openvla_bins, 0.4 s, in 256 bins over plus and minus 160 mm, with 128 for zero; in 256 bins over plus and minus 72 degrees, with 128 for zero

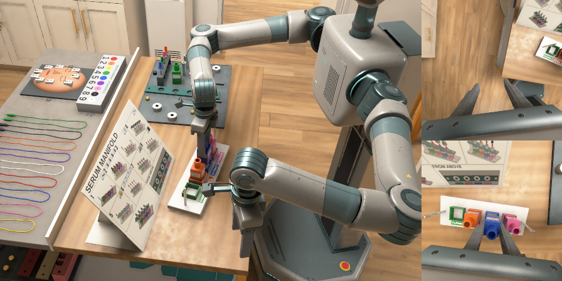R -24 30 1511, -1 73 69, 32 -65 69, 40. L 75 245 1055, -1 72 69, -19 -68 71, 71. Base. Camera 1181, 2 -72 -69

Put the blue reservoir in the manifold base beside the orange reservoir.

127 136 135 129 127 128 67 128 128 128 128 128 128 141 128 128 128
